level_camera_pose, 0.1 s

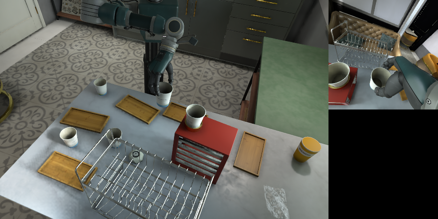R 25 574 660, 15 97 -22, -68 -6 -73, 60, tips 15 10 124, 24 86 125, 7 84 125, -10 42 58, -21 41 53. Base. Camera 947, 3 73 69, 100 -5 0
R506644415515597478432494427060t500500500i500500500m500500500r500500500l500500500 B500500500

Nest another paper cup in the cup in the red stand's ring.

R515634409517597480437495423046t500506500i500498500m500496499
